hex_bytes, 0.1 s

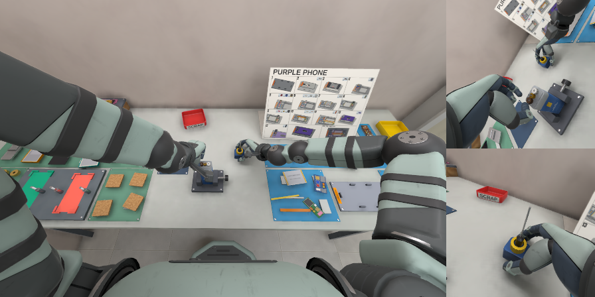R 69 605 395, -58 81 0, 0 0 100, 51, tips 12 8 105, 20 71 106, 6 72 106, -8 34 55. L -75 467 271, -1 100 -1, -26 -1 -96, 8, tips 15 -25 91, 15 -54 91, 5 -37 62, -8 -34 55. Base. Head 0 55. Camera 621, 0 82 57, 100 0 0

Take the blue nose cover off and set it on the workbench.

8047FE7A480080080060C8008008008008008008008008008008008008097FC83C8177F7801E68800800800800800800800800800800800800800800800800800
